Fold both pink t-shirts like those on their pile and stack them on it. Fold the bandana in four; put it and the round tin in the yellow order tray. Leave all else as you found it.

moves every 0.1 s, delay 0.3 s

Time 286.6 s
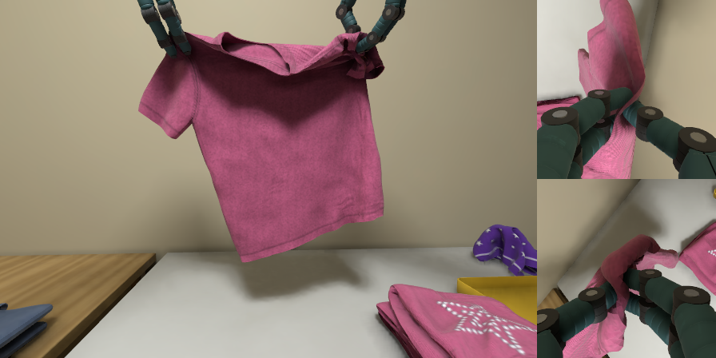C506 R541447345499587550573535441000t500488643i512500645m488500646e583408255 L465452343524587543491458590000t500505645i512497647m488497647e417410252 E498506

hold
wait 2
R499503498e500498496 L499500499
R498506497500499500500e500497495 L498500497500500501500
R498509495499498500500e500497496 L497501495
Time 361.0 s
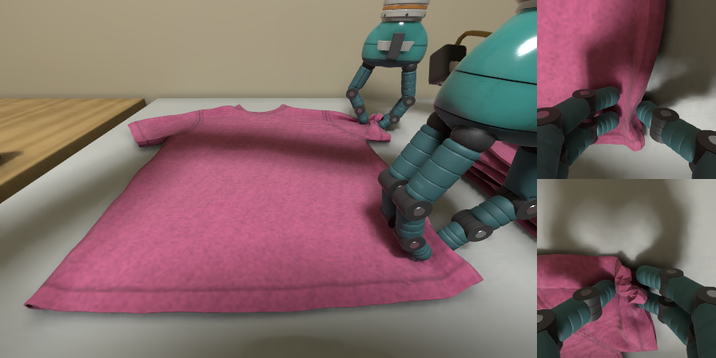C535 R549531355499600500593501464015t500483645i512515647m488514647e586441299 L533533283489599498599511501012t500516645i512487647m488487647e466472299 E500534

R501505500t500505500i500495500m500494500 L497503500499500502500t500496501i500505500m500506500
R501505500t500505500i500494500m500494500 L497503501500500502500t500495500i500506499m500506499
R500504500t500501500i500494500m500493499 L498503501500500502500t500495500i500506500m500506499
Ri500493499 L498503501500500502500t500498499i500504499m500503498
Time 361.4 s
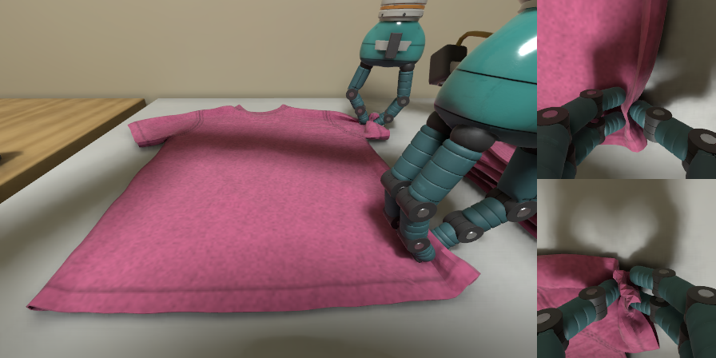C535 R548531355499600500593501464005t500487646i512510647m488508647e586441300 L532533283487599498599513501001t500511645i512492647m488493647e467472299 E500534

Rt500502499i500497498m500496498 Lt500486493i500511495m500513494
Rt500514494i500489494m500488494 Lt500475486i500519490m500521489
Rt500525487i500481490m500480489 Lt500469480i500524486m500527485
Rt500531481i500476486m500475485 Lm500526485
